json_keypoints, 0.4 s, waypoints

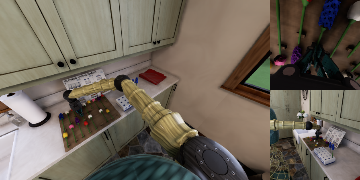R 838 118 36, -13 -2 -99, 14 -99 1, 5. Base. Camera 123 -45 770, 65 -41 -64, -53 -85 0
{"arm": {"points": [853.2, 120.5, 155.3, 836.4, 130.1, 36.2, 839.8, 104.9, 36.4]}, "base": [0.0, 0.0, 0.000]}

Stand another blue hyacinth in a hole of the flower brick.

{"arm": {"points": [853.1, 120.4, 160.4, 836.6, 127.6, 41.4, 839.4, 107.4, 41.5]}}
